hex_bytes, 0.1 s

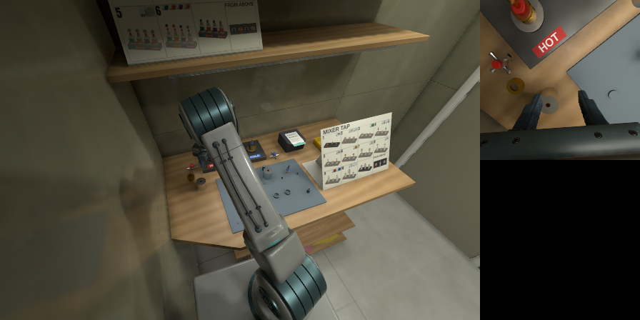R -146 656 595, 0 100 0, 96 0 -27, 54. Base. Head -17 46. Camera 773, 0 72 70, 100 0 0

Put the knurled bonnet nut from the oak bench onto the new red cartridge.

81E6C488C8097FE67F820800800800800800
